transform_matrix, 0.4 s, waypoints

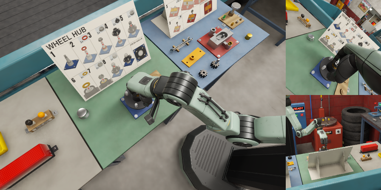R 673 120 142, -1 0 -100, 97 -23 -1, 25, tips 20 24 149, 21 84 150, 8 53 89, -14 48 80. Camera 556 319 709, 18 -35 -92, -87 -49 1
matrix: 0.234 0.972 -0.008 0.673 0.972 -0.234 -0.005 0.120 -0.006 -0.007 -1.000 0.142; gripper: 0.025; thumb: 0.020 0.024 0.149; index: 0.021 0.084 0.150; middle: 0.008 0.053 0.089; ring: -0.014 0.048 0.080

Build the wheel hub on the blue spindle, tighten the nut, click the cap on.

matrix: 0.240 0.971 -0.006 0.677 0.971 -0.240 -0.003 0.088 -0.004 -0.005 -1.000 0.142; gripper: 0.030; index: 0.019 0.093 0.150; ring: -0.014 0.048 0.079
